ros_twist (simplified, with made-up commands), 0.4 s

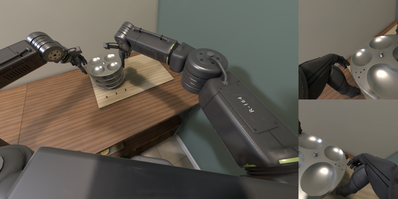R 598 220 128, -6 17 -98, 95 32 0, 65, tips 13 1 105, 18 79 105, 3 77 105, -11 78 102, -23 77 91. L 521 402 128, 8 -16 -98, -88 -47 0, 65, tips 13 -1 104, 20 -78 105, 6 -78 105, -8 -34 55, -18 -33 50. Base. Camera 124 12 501, 55 7 -83, 13 -99 0

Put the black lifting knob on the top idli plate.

right_twist: {linear: {x: 0.002, y: -0.006, z: 0.000}, angular: {x: 0.00, y: 0.00, z: 0.00}}
right_gripper: {position: 0.065}
right_thumb: {thumb_x: -0.003, thumb_y: 0.000, thumb_z: 0.000}
right_index: {index_x: -0.001, index_y: -0.003, index_z: -0.002}
right_middle: {middle_x: 0.000, middle_y: 0.000, middle_z: 0.000}
right_ring: {ring_x: 0.000, ring_y: 0.000, ring_z: 0.000}
right_little: {little_x: 0.000, little_y: 0.000, little_z: 0.000}
left_twist: {linear: {x: -0.002, y: 0.006, z: 0.000}, angular: {x: 0.00, y: 0.00, z: 0.00}}
left_gripper: {position: 0.064}
left_thumb: {thumb_x: -0.001, thumb_y: -0.002, thumb_z: 0.000}
left_index: {index_x: 0.000, index_y: 0.000, index_z: 0.000}
left_middle: {middle_x: 0.000, middle_y: 0.000, middle_z: 0.000}
left_ring: {ring_x: 0.000, ring_y: 0.000, ring_z: 0.000}
left_little: {little_x: 0.000, little_y: 0.000, little_z: 0.000}
cmd_vel: {linear: {x: 0.000, y: 0.000}, angular: {z: 0.000}}
